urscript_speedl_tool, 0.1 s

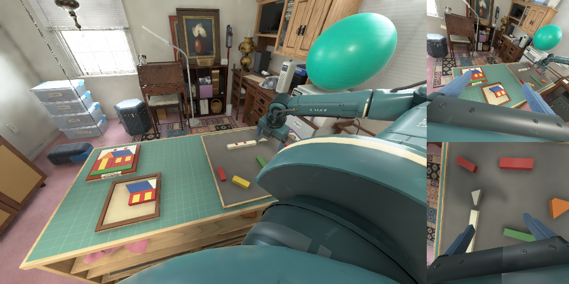R 251 400 504, 13 95 28, 63 14 -77, 105. L -438 114 103, 33 33 88, 94 -8 -33, 110. Base. Head -43 39. Camera 1361, 0 63 78, 100 0 0

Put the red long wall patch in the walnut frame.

speedl(in_tool([0.216, 0.092, 0.070, -0.38, 0.18, 0.53]), a=5) # right
rq_move(11) # right
speedl(in_tool([0.000, 0.000, 0.000, 0.00, 0.00, 0.00]), a=5) # left
rq_move(0) # left
set_base([0.000, 0.000, 0.00])
set_head([0.00, 0.00])
